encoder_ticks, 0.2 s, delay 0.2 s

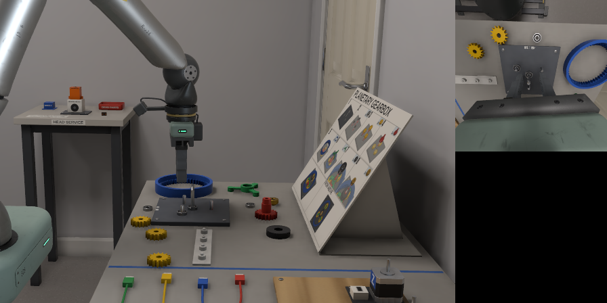R joints -30 18 5 116 -2 46 30, 401 249 89, 0 0 -100, -11 99 0, 34. Torso joints 414. Base. Camera 479 -973 422, 2 97 -22, 100 -1 2
1704,2253,2106,3369,2021,2569,2393,34,414,0,0,2048

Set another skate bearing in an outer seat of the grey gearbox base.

1632,2217,2108,3471,2025,2507,2562,39,414,0,0,2048
